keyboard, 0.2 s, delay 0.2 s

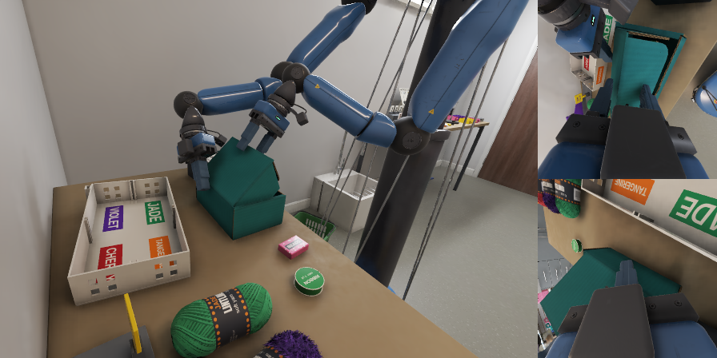R -137 301 589, 30 76 -58, -76 55 33, 0. L -28 219 653, -46 82 -33, 67 57 48, 50. Camera 386, 4 41 91, 100 -10 0

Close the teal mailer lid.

L> d1 f11 w2
